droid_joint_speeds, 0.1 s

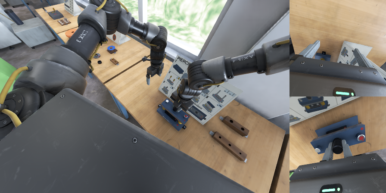R joints 109 -6 -129 109 -46 6 -136, 423 -17 140, 0 0 -100, -39 -92 0, 27. L joints 101 21 -121 91 -62 10 52, 561 200 151, 0 0 -100, 95 -31 0, 109. Torso joints 875. Base. Camera 111 34 676, 46 25 -85, 48 -88 0

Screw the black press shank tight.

[-0.16, 0.10, 0.23, -0.03, -0.31, -0.06, 1.91, 0.84, 0.00, 0.00, 0.00, -0.01, 0.00, 0.00, 0.00, 0.01, 0.000, 0.000, 0.000, 0.00]
